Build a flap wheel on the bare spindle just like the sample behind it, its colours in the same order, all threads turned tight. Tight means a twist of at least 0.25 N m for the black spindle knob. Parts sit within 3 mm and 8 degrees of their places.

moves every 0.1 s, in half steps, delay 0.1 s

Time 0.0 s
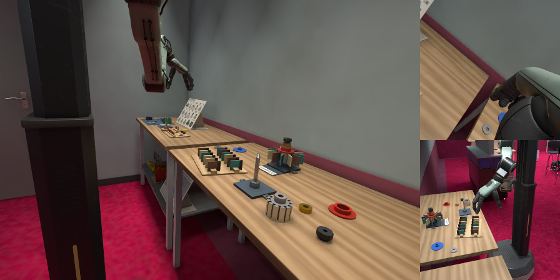C515 R453504569500600500585500552115t519487648i527625649m505626650r484626645e440498482

hold
Rm500498500
Ri497500500m500477498r500488501
Ri495500500m501448482r500451492
Ri493500499m502437455r502430465
Rm502455450r503442438
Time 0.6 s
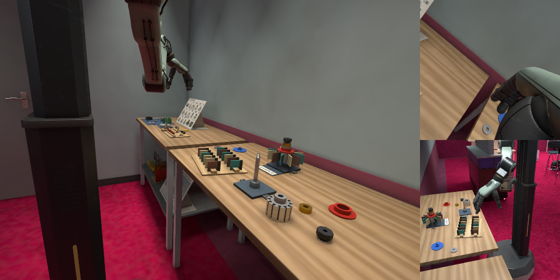C515 R453504569500600500585500552098t519487648i523624649m506583639r483590642e440498482

Rm502482466r503474446
hold
Rm500499493
Ri500501500m500499494
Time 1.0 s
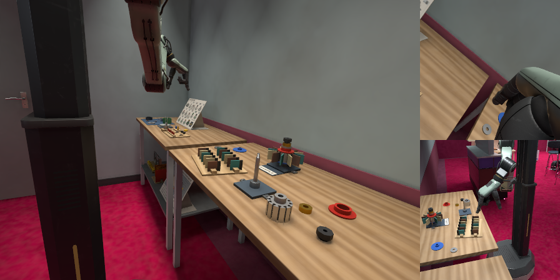C515 R453504569500600500585500552081t520487647i520621650m508553595r486548581e440498482

R514510499502500501500t500503501i500497500
R535526496503502502500t500507501i500493500
R557540495505504503500t500510501i500491500
R571550494507506504500t500511500i500491500
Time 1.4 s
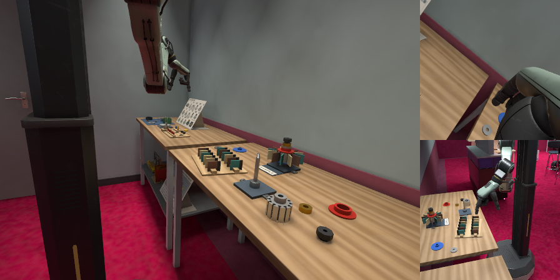C515 R458508569499600502586500551072t520492649i520615650m508552589r486548580e445502479

R577554492509506505500t500510500i500491500
R577556492510506503500t500510500i500490498
R577556492510506503500t500510500i500489492
R578558491510506503500t500510495i501490486
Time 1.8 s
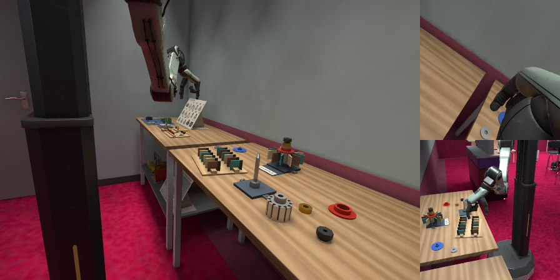C515 R475520568496600508588500547052t520506649i520601649m508552589r486548580e454511472

R580558492510506503500t501511488i502491484
R580558492510506503500t501509484i502492489
R577556492510506503500t501507486i501496495
R577556492510506503500t501506491i500496498
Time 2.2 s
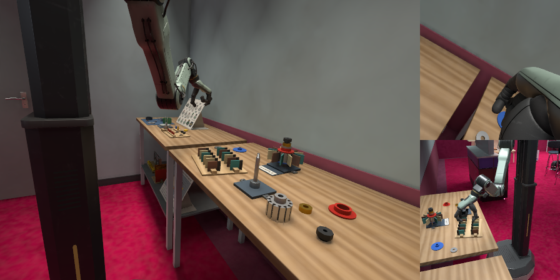C515 R493533566493599515590500543031t521520635i522588631m508552589r486548580e462517464

R577556492510506503500t501505496i500497500
R578558491511506502500
R578558491509506501500
R577558492509506501500t500502500i500499500
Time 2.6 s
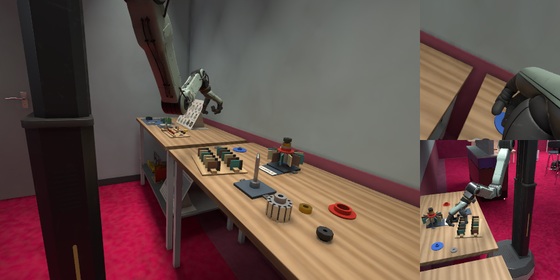C515 R510546565491597522592500539024t522525629i522585631m508552589r486548580e469520458

R577556492511506502500t500503500
R577558492510506503500t500502499i500498499r500501499
R577556492511506502500t501503499i501496499m500500497r500500497
R577556492511506502500t500501500i500501500m500501500r501500500
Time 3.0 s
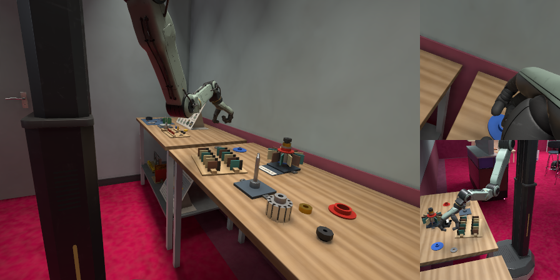C515 R527558564489595529594500535021t522528628i523584630m508552589r486548580e475521454

R575556491509506501500t500500501r500500501
R571554494509504501500m500500502
R567556493509504501500t500499500
R561556495509506501500
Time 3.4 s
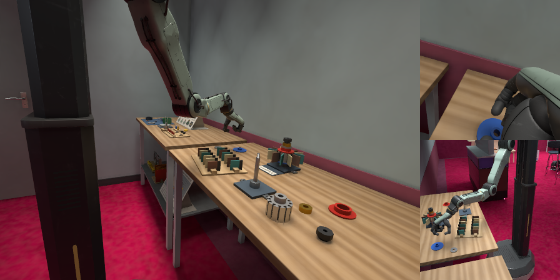C515 R544571563489593535595499532021t522529629i523585630m508553589r486548580e482519454

R551554496507504500500
R542554497507504500500
R527546498
R513532498
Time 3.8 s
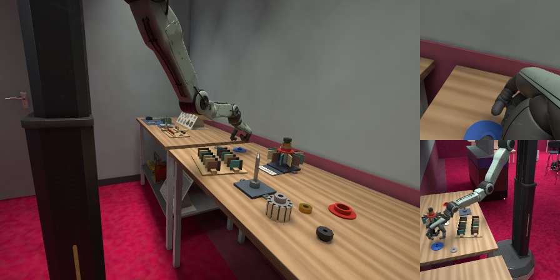C515 R555583562489591541596499529021t522528629i523585630m508552590r486548580e488516456

R504516500
hold
hold
hold
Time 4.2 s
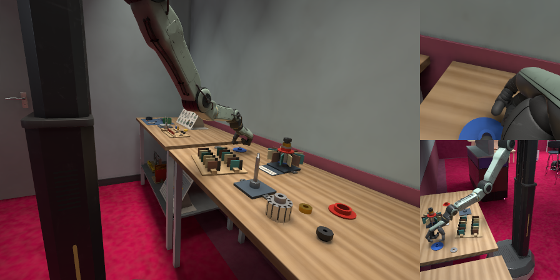C515 R556587562489591541596498529021t522528629i523585630m508552590r486548580e489515456

hold
R500504500
R500508500
R500510500
R500510500
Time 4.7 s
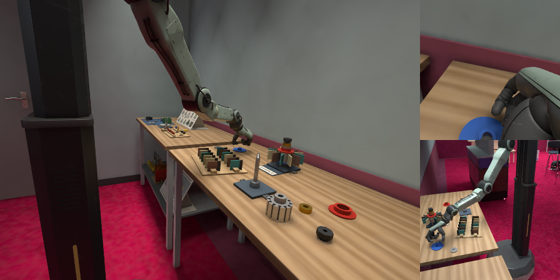C515 R556588562490591541596498529021t522528629i523585630m508552590r486548580e489514457

R500510500
R498510499
R498510499
R500510500
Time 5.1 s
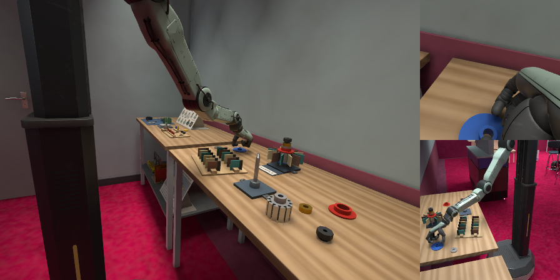C515 R556590562490591541596498529021t522528629i523585630m508552590r486548580e489514458

R500510500
R500510500
R500512500
R500510500
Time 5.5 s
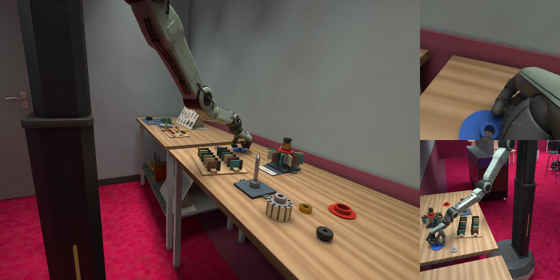C515 R556593562489591541596498529021t522528629i523585630m508552590r486548580e490512459

R498510499
R500510500
R500510500
R500510500
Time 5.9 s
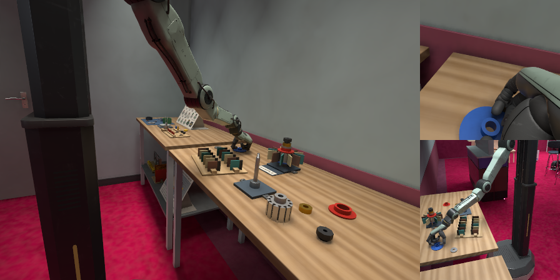C515 R556595562490591541596498529021t522528629i523585630m508552590r486548580e491511460

R500508500
R500500500
hold
hold
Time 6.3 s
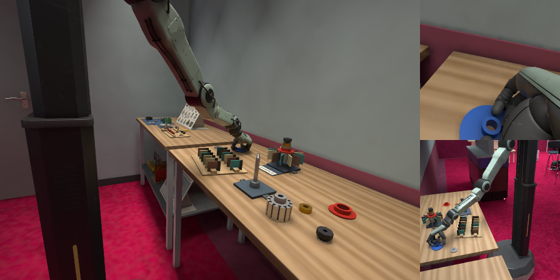C515 R556596562490591541596498529022t523528628i523585630m508552590r486548580e491510461

hold
R499500497
hold
Rt500501500i500499500
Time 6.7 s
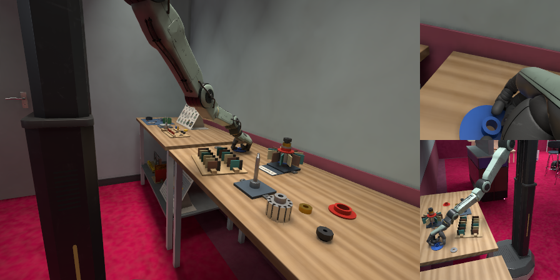C515 R556596562490591541596498529022t523528628i523585630m508552590r486548580e491511460

Rt500505500i501495500
hold
Ri500495500
Ri500495500
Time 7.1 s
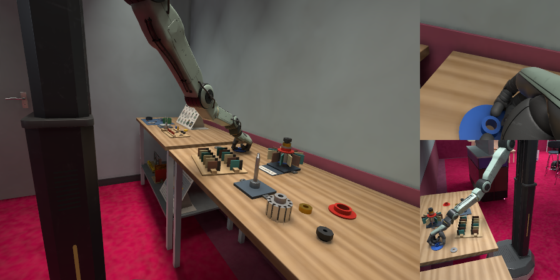C515 R556596562490591541596498529015t523532628i523580630m508552590r486548580e491511460

Rt499501500i500495500
Rt500502500i501495500
Rt500503500i500500499
Rt500500499i500498499
Rt500504498i501494497m500500497r500500497
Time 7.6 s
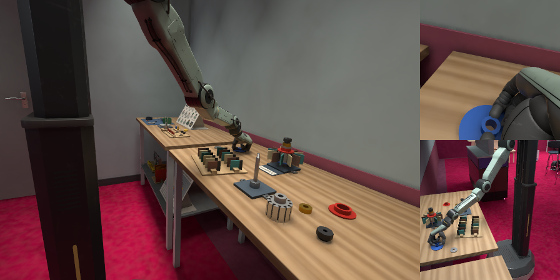C515 R556596562490591541596498529011t523534629i524577630m508552590r486548580e491511460

Rt501508497i502490496m500500496r500500496
Rt501510497i502490496m500500496
Rt501510497i502489496m500500496r500500496
R500498500t501511496m500500496
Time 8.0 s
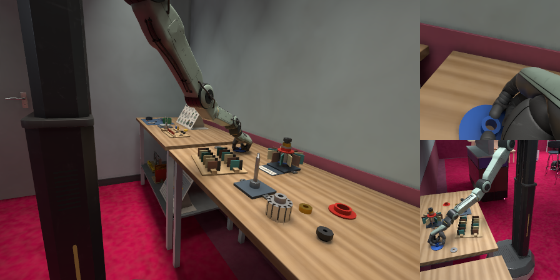C515 R556596562490591541596498529010t523535628i524575630m508552585r486548576e491511460

R500494500m500500496r500500497
R501480494m500500496r500501497
R502466485
R502466466m500500496r500501497
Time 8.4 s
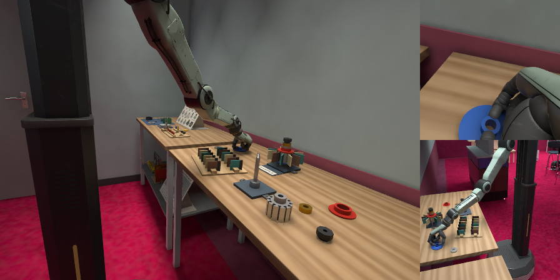C515 R556593561490591541596498529009t523535629i524575631m508552580r486549572e489515456

R502470450
R503474441502498501500m500501498r500501497
R504474430
R505474417500498500500
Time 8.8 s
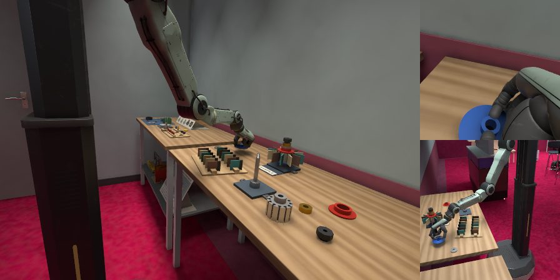C515 R556586549489590541596498529009t523535629i524575631m508553577r486550568e483525443

R506472408m500501499r500501499
R507472404499498502500
R505472403
R505474403499496502500
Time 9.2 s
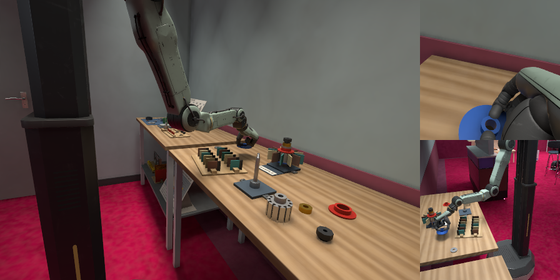C515 R557580529489591541595498530010t523535629i524575631m508554576r486551567e477532427

R502474403
R502474403
R500474402500498500500
R499474401
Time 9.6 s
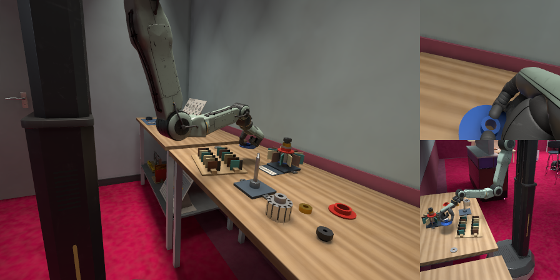C515 R557573507488591541595498532010t523535629i524575631m508554576r486551567e470536415

R498474403499498502500
R498474403
R498474403499498502500
R496476402
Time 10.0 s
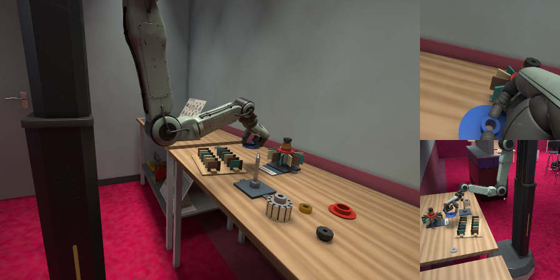C515 R557567485488590541594498533010t523535629i524575631m508554576r486551567e462538407

R493476403499498502500
R491476402
R491476402499498502500
R491476402
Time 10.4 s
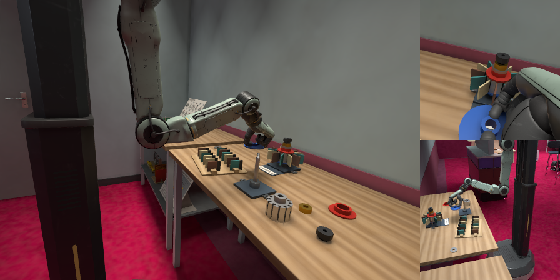C515 R555561463487590541594498534010t523535629i524575631m508554576r486551567e456538403

R492478404497498501500
R493480407
R494482413499498502500
R493486419
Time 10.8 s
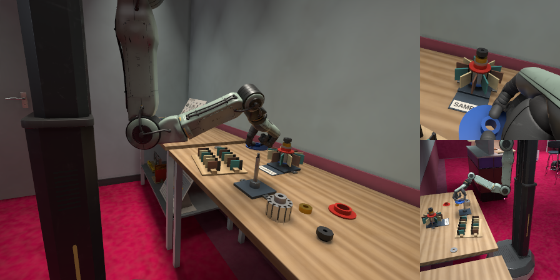C515 R553556443487591540593497536010t523535629i524575631m508554576r486551567e453538402

R494494436499498502500
R497506454
R499508474
hold
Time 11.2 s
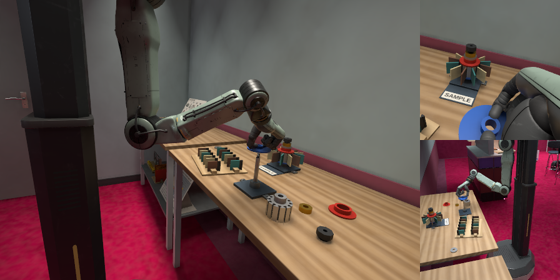C515 R551556430486590540593498537010t523535629i524575631m508554576r486551567e454538402

R501500498
hold
hold
R500502500
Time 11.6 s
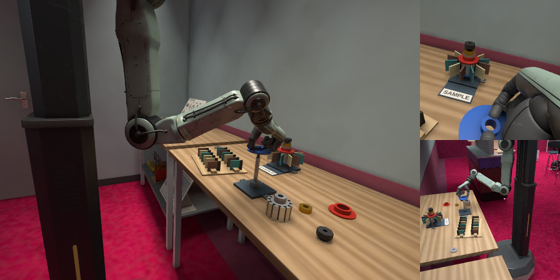C515 R551556429486591540593498537010t523535629i524575631m508554576r486551567e454538402

R500506500
R500510500
R500510500
R500510500
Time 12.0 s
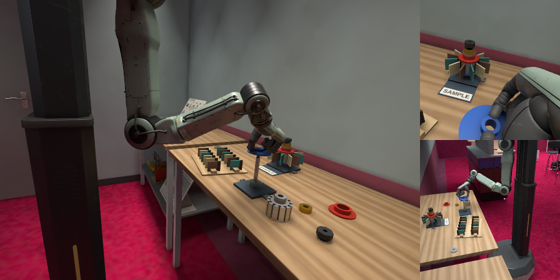C515 R551558430486591540593498537010t523535629i524575631m508554576r486551567e453538402

R500510500
R500510500
R500510500
R500508500
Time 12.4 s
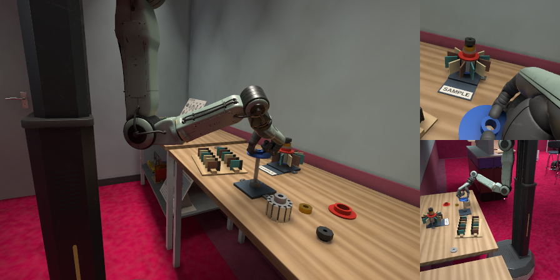C515 R551560430486591540593498537010t523535629i524575631m508554576r486551567e453538402

R498508499
R498510499
R500510500
R500510500
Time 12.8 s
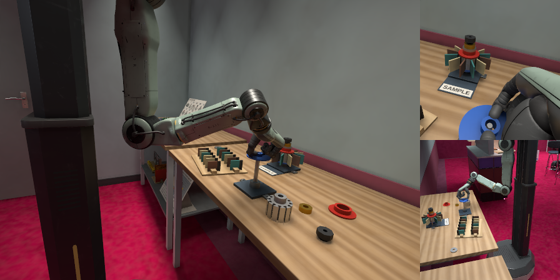C515 R551562429486591540593498537010t523535629i524575631m508554576r486551567e452538402

R500508500
R500506500
hold
hold
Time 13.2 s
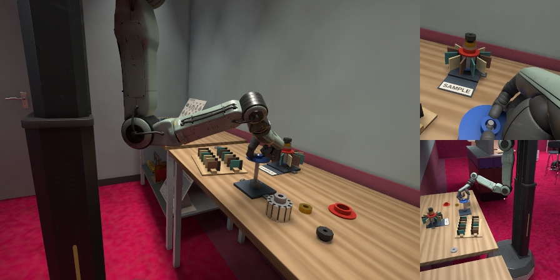C515 R551564430486591540593498537010t523535629i524575631m508554576r486551567e451538402

R500518500
R502538501
R502548501
R501550498
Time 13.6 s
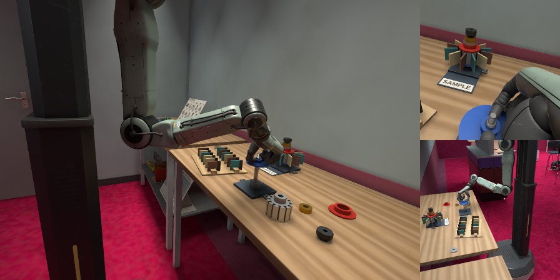C515 R551572430486590540593498537010t523535629i524575631m508554576r486551567e450538402

R503552499
R502552501
R502548501
R503542499
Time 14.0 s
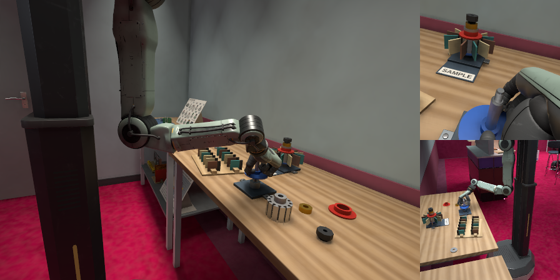C515 R551582430486590540593498537010t523535629i524575631m508554576r486551567e448538403

R503528499
R502514501
R502506501
hold
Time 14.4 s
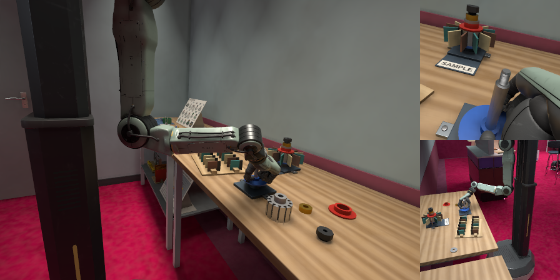C515 R551587430486590540593498537010t523535629i524575631m508554576r486551567e448538403

hold
R502500501
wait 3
Rt501506498i501493497
Rt500501500i500499500
Rt500499500i500501500
hold
Rt500499500i500501500
Rt500499500i500501500
R500500500t500495501i500504500
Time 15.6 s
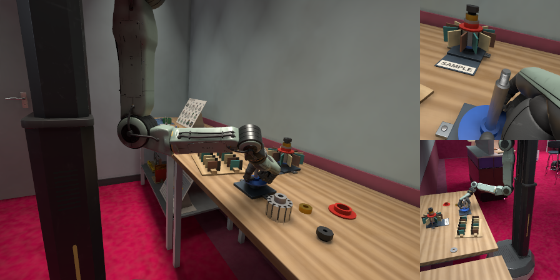C515 R552587430486591540593498537013t523533629i524577631m508554576r486551567e448538403

Rt500491501i499509500m500499506r500498505
Rt499490499i498511499m500499507r500497507
Rt498488500m500500507r500497508
Rt498491500m500500507r500499507
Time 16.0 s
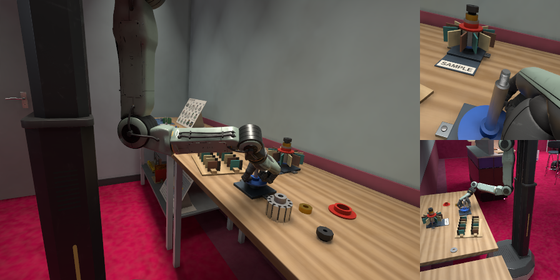C515 R552587430486591540593498537029t522522629i522588630m508553582r486548574e448538403

Rt499496501m500499506r500500505
R500494496t499499500m500499505
R505472487t499501500
R510446476t500503499r500500501
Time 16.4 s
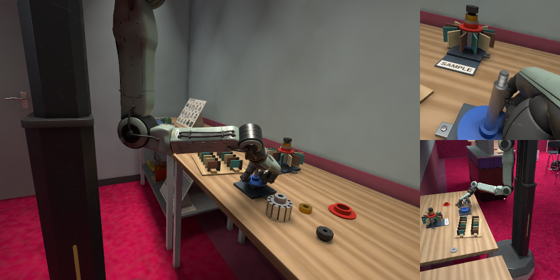C515 R552584428486591540593498537033t521518629i522589630m508552589r486548579e449538403

R513424466t501505499
R515412460t501504500
R515406460
R515406460
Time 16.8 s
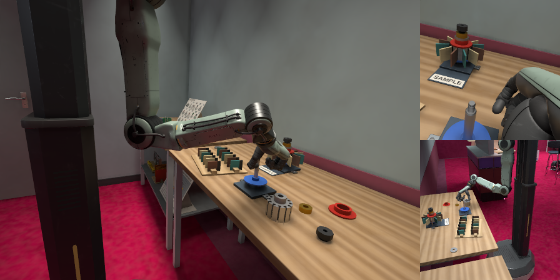C515 R555565420487591540593498536028t522523629i522589630m508552589r486548580e456538401

R515410460
R512422465
R509446477
R505470487
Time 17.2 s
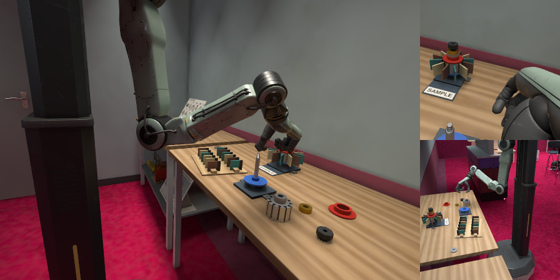C515 R558549413486591540593498536028t522523629i522589630m508552589r486548580e466537398

R501488494
hold
hold
hold
B500500498
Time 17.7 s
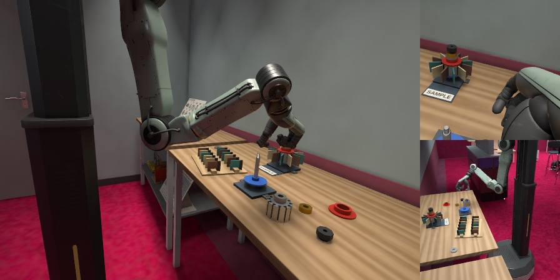C515 R558547412486591540593498537028t522523629i522589630m508552589r486548580e467537397

B500500493
B500500487
B500500482
B500500477
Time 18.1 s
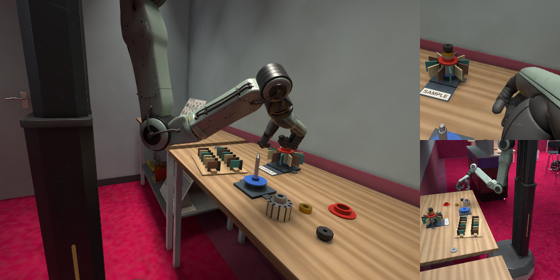C515 R558547407488591540595498533028t522523629i522589630m508552589r486548580e467537396

B500500471
B500500466
B500500462
R501500498 B500500457
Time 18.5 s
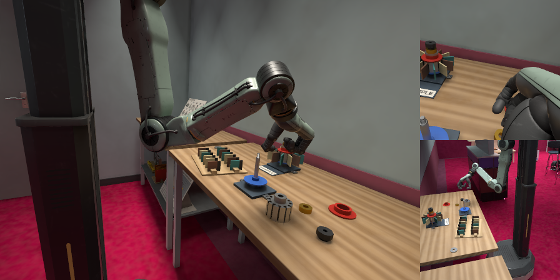C515 R559547395491591541597498524028t522523629i522589630m508552589r486548580e467537393

B500500453
B500500449
B500500446
B500500443
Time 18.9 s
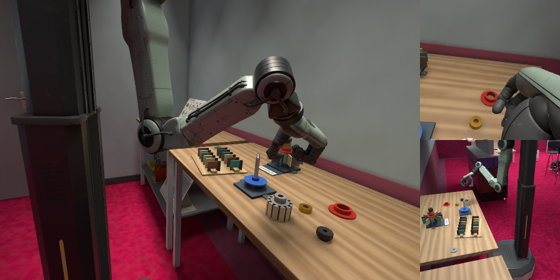C515 R559547375498591542600498508028t522523629i522589630m508552589r486548580e468537388

B500500440
B500500437
B500500435
B500500433
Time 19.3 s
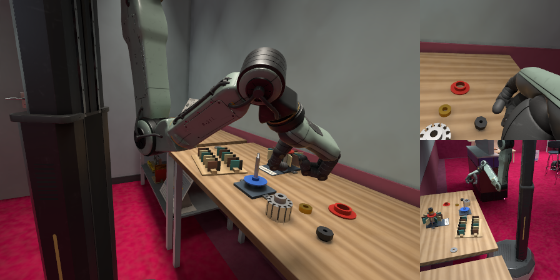C515 R553547352506591542599498489028t522523629i522589630m508552589r486548580e466537382

B500500433
B500500432
B500500432
B500500432
